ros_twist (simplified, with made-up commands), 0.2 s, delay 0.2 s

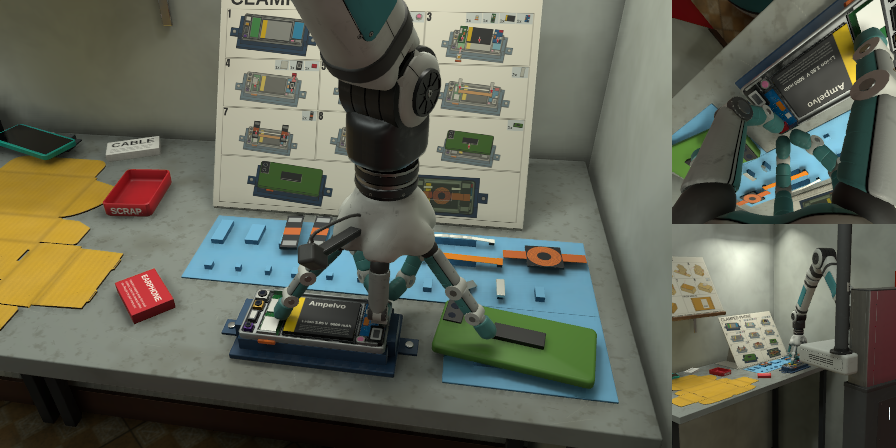R 552 -100 31, -1 2 -100, 96 26 0, 13, tips 0 -14 133, 103 -34 137, 9 12 132, -9 11 133, -108 -35 134. Base. Camera 81 -281 485, 74 37 -57, 42 -91 -4

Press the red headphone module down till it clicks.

twist: {linear: {x: 0.028, y: 0.009, z: 0.064}, angular: {x: 0.00, y: 0.00, z: 0.00}}
gripper: {position: 0.014}
thumb: {thumb_x: 0.000, thumb_y: 0.000, thumb_z: 0.000}
index: {index_x: 0.026, index_y: -0.011, index_z: -0.023}
middle: {middle_x: 0.000, middle_y: 0.000, middle_z: 0.000}
ring: {ring_x: 0.000, ring_y: 0.000, ring_z: 0.000}
little: {little_x: -0.014, little_y: -0.005, little_z: -0.014}
cmd_vel: {linear: {x: 0.000, y: 0.000}, angular: {z: 0.00}}
